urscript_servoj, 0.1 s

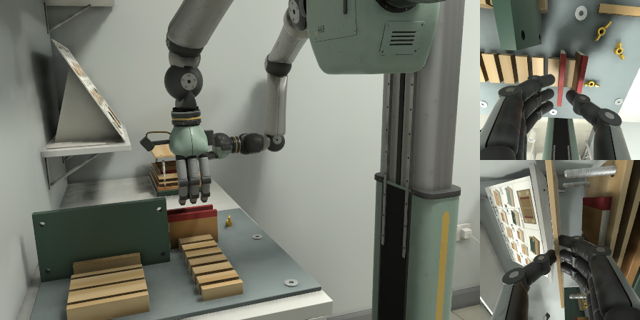R joints -13 69 -69 88 82 7 -109, 401 -497 984, 100 3 1, 1 -1 -100, 0, tips 0 -12 144, 23 6 146, 0 6 146, -23 5 146. L joints 100 13 -125 97 -56 7 -96, 497 58 986, -1 -1 -100, 1 -100 1, 17, tips 0 18 145, 23 -16 146, 0 -16 147, -23 -16 147. Torso joints 892. Base. Camera 640 908 1236, -28 -94 -21, -96 29 -3
servoj([-0.2248, 1.2069, -1.2033, 1.5360, 1.4227, 0.1209, -1.9013]) # right
rq_move(254) # right
set_thumb([0.000, -0.012, 0.144]) # right
set_index([0.023, 0.006, 0.146]) # right
set_middle([0.000, 0.006, 0.146]) # right
set_ring([-0.023, 0.005, 0.146]) # right
servoj([1.7467, 0.2217, -2.1857, 1.6906, -0.9743, 0.1181, -1.6828]) # left
rq_move(221) # left
set_thumb([0.000, 0.018, 0.145]) # left
set_index([0.023, -0.016, 0.146]) # left
set_middle([0.000, -0.016, 0.147]) # left
set_ring([-0.023, -0.016, 0.147]) # left
set_torso([0.892])
set_base([0.000, 0.000, 0.0000])

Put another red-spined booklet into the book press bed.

servoj([-0.2272, 1.2038, -1.2021, 1.5390, 1.4247, 0.1139, -1.9060]) # right
rq_move(255) # right
set_thumb([0.000, 0.011, 0.132]) # right
set_index([0.023, -0.006, 0.140]) # right
set_middle([0.000, -0.005, 0.141]) # right
set_ring([-0.023, -0.009, 0.139]) # right
servoj([1.7218, 0.2137, -2.1951, 1.6748, -0.9583, 0.0970, -1.6889]) # left
set_index([0.023, -0.017, 0.146]) # left
set_middle([0.000, -0.017, 0.146]) # left
set_ring([-0.023, -0.017, 0.146]) # left
set_base([0.000, 0.000, 0.0001])
